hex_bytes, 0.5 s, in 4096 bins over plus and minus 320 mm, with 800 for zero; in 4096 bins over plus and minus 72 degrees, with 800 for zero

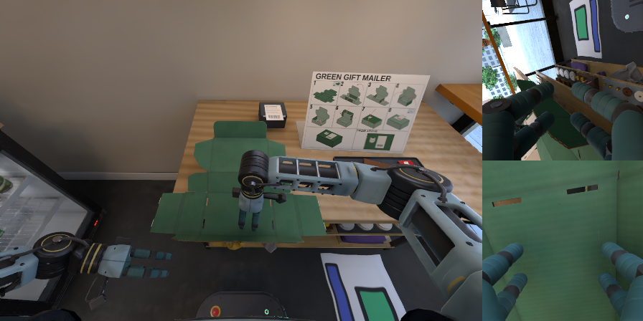R 29 551 248, 0 100 0, -16 0 -99, 79, tips 19 -48 131, 19 47 131, -19 48 131, -19 -48 131. L -197 530 98, 87 50 1, -49 85 21, 17, tips 19 17 131, 19 -17 131, -19 -17 131, -19 17 131. Base. Head 0 50. Camera 1379, 0 77 64, 100 0 0

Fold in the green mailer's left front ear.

7FB80083F7FD7F979149D8008008008008008008008008008008008007EE8527EC7AA803891D84800800800800800800800800800800800800800800800800800
